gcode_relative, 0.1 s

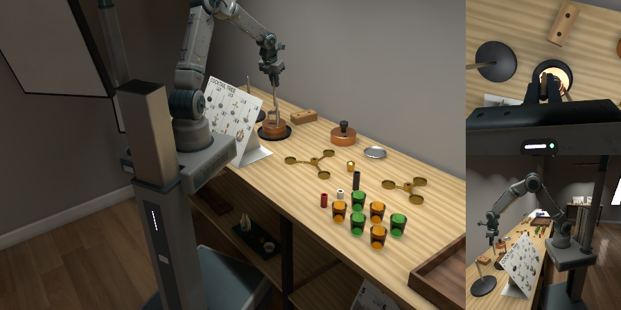R 613 -71 229, 24 -3 -97, -14 -99 0, 11. Base. Camera -998 -923 923, 71 50 -50, 53 -84 -8

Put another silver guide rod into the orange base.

G91 G1 X-5.9 Y5.0 Z1.8 A0.0 B-0.3 C0.9 S1.2
